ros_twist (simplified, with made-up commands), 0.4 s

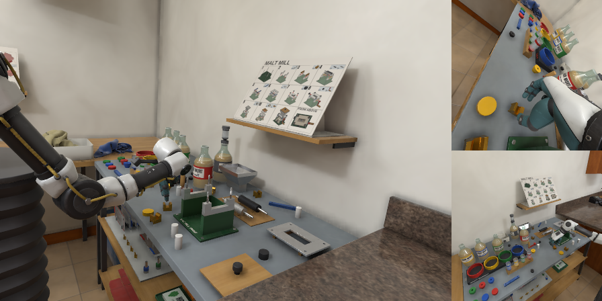R 553 -81 60, 12 -7 -99, 54 84 0, 36, tips 15 21 124, 23 72 125, 6 72 125, -10 41 65, -22 39 60. Base. Camera -79 -877 471, 75 62 -22, 65 -76 8

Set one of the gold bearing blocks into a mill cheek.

twist: {linear: {x: 0.000, y: -0.006, z: -0.021}, angular: {x: 0.00, y: 0.00, z: 0.00}}
gripper: {position: 0.036}
thumb: {thumb_x: 0.000, thumb_y: 0.000, thumb_z: 0.000}
index: {index_x: 0.000, index_y: 0.000, index_z: 0.000}
middle: {middle_x: 0.000, middle_y: 0.000, middle_z: 0.000}
ring: {ring_x: 0.000, ring_y: 0.000, ring_z: 0.000}
little: {little_x: 0.000, little_y: 0.000, little_z: 0.000}
cmd_vel: {linear: {x: 0.000, y: 0.000}, angular: {z: 0.000}}
